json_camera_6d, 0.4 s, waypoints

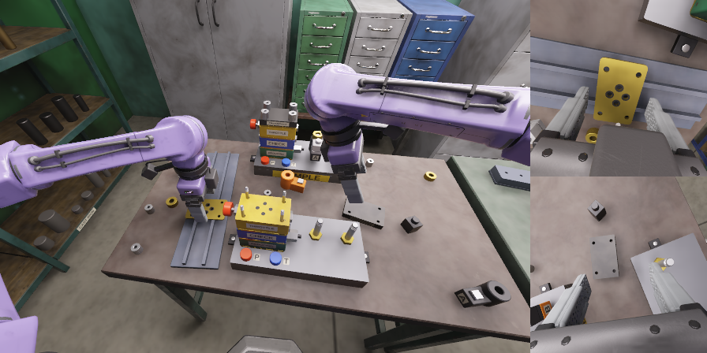R 199 13 480, 44 71 55, -35 70 -63, 78. L -153 68 564, 0 67 74, -5 74 -67, 77. Base. Camera 516, 0 -67 -74
{"right": {"position": [0.199, 0.013, 0.480], "rotation": [0.830, -0.085, -0.552, -0.346, 0.697, -0.628], "gripper": 0.078}, "left": {"position": [-0.153, 0.068, 0.564], "rotation": [0.999, 0.032, -0.032, -0.045, 0.743, -0.668], "gripper": 0.077}, "base": [0.000, 0.000, 0.000]}

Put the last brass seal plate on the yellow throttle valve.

{"right": {"position": [0.258, 0.066, 0.568], "rotation": [0.813, -0.050, -0.580, -0.395, 0.685, -0.612], "gripper": 0.078}, "left": {"position": [-0.154, 0.068, 0.564], "rotation": [0.999, 0.033, -0.032, -0.046, 0.743, -0.668], "gripper": 0.077}, "base": [0.000, 0.000, 0.000]}
